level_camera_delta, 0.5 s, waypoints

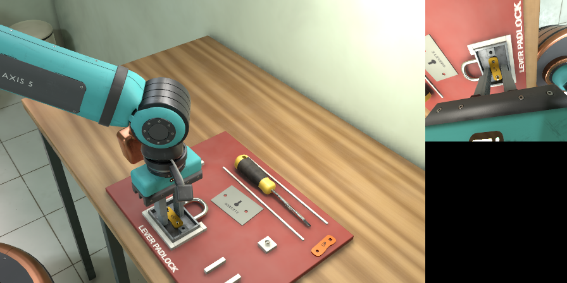R -78 612 526, 0 100 0, -80 0 -60, 23. Camera 641, 0 64 76, 100 0 0

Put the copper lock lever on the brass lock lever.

R516469496500509500500
